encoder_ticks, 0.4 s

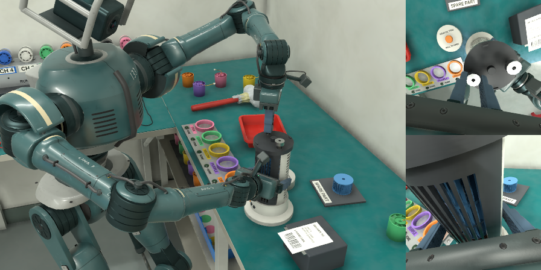R joints 77 3 -108 76 -10 12 -93, 440 234 124, 1 94 -35, 100 -2 0, 94. L joints 125 57 -116 111 -70 88 69, 412 260 269, -1 0 -100, 33 -95 0, 23. Torso joints 406. Base. Camera 851 -704 871, -48 71 -52, 83 55 -2
2929,2083,819,2912,1936,2184,989,94,3475,2692,733,3312,1248,3052,2831,23,406,0,0,2048

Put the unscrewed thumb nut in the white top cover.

2931,2084,819,2913,1936,2183,989,90,3517,2678,683,3308,1268,3029,3382,21,405,0,0,2048
